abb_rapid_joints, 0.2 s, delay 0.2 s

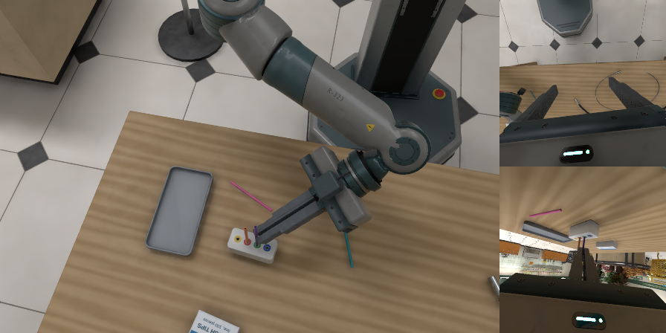R joints 77 33 -97 93 27 -109 118, 737 -371 79, 43 -75 -50, 86 50 0, 4. L joints 103 28 -84 101 -76 100 -105, 573 97 275, 0 0 -100, 0 100 0, 128. Torso joints 715. Camera 949 -340 761, -44 -9 -89, -12 99 -4
T_ROB_R: MoveAbsJ [77.3,33.4,-96.7,92.8,26.7,-108.9,118.1], vmax, fine, tool0;
T_ROB_R: g_MoveTo 3.7;
T_ROB_L: MoveAbsJ [103.2,27.6,-83.9,101.3,-76.1,99.5,-104.5], vmax, fine, tool0;
T_ROB_L: g_MoveTo 128.0;
Set_torso [714.7];

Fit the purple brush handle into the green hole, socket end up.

T_ROB_R: MoveAbsJ [76.7,33.2,-97.4,92.1,26.4,-108.1,118.9], vmax, fine, tool0;
T_ROB_R: g_MoveTo 0.4;
T_ROB_L: MoveAbsJ [103.1,27.7,-83.9,101.4,-76.2,99.4,-104.5], vmax, fine, tool0;
Set_torso [715.7];
